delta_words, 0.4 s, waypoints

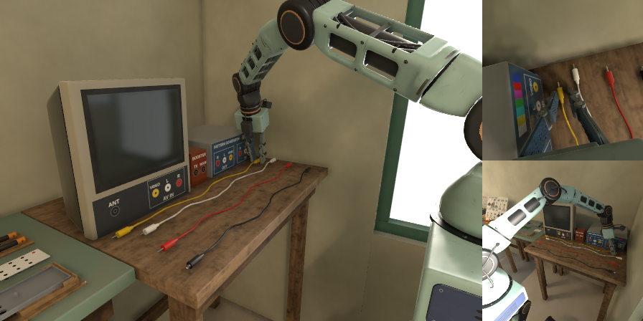R 59 291 1010, 15 93 33, 88 3 -48, 24. Camera 318, 0 29 96, 100 0 0

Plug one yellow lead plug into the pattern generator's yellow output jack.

R down 6
